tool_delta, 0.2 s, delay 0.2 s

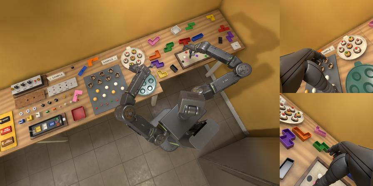R 341 1156 686, -11 99 -9, -49 2 87, 81, tips 13 -10 103, 18 89 104, 3 90 105, -11 90 102, -24 88 86. L -74 1056 480, 0 100 0, 68 0 -74, 81, tips 13 10 103, 18 -89 104, 3 -90 105, -11 -90 102, -24 -88 86. Base. Camera 2175, -5 96 28, 100 5 0

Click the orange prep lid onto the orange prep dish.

R474563565509510543500 L500500500 B500500500
